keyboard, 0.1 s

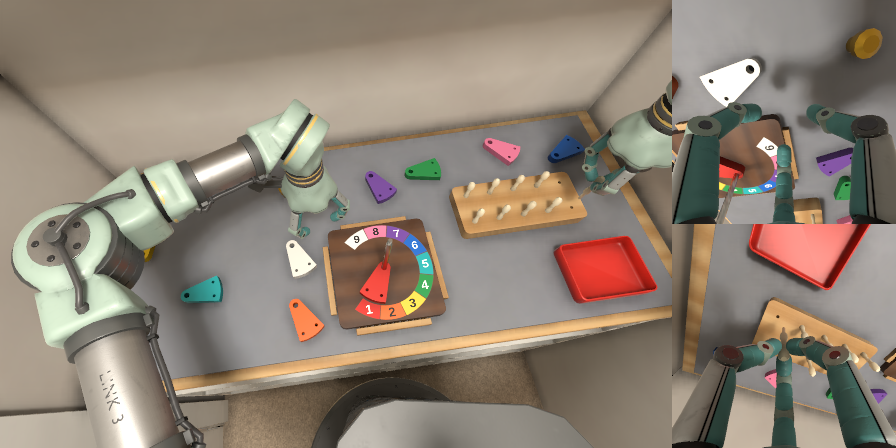R 434 539 332, 0 100 0, -100 0 -5, 7, tips 0 -11 146, 10 6 146, -10 6 146. L -71 604 309, 1 100 0, -46 0 89, 55, tips 0 35 146, 31 -18 147, -31 -18 146. Base. Camera 683, -5 90 43, 100 5 0

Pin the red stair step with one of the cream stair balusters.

R> a22 r10 s9 q1 x7 L> a2 w7 x1
